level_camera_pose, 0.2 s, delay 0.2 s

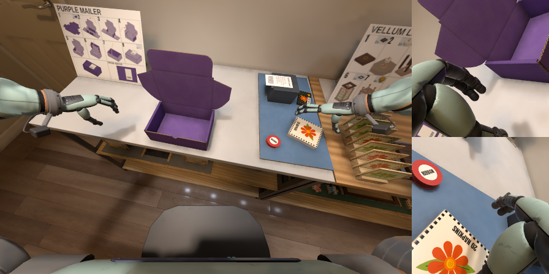R 402 414 299, 0 100 0, -81 0 59, 81, tips 13 -31 89, 18 110 90, 3 111 91. L -327 359 289, 12 98 13, -68 18 -71, 50, tips 12 -8 105, 18 -70 105, 4 -70 105. Base. Head 0 49. Camera 1293, 0 86 50, 100 0 0
R600604325500600500419500559081t500500500i500500500m500500500 L418590322512598513432518429050t500500500i500500500m500500500 B500500500 E500500

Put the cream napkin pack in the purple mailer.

R600606325500600500420500559081i500500501 L418590322512598513432518429049t500499500
